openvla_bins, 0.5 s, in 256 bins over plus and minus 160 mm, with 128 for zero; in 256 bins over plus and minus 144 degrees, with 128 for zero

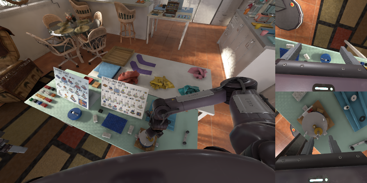R 100 269 623, 0 60 80, 81 -46 35, 41. L -559 246 434, 0 61 79, -98 -16 12, 110. Base. Camera 851, 0 -61 -79

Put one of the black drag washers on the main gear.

193 96 194 128 143 148 95 128 128 128 128 128 128 255 128 128 128
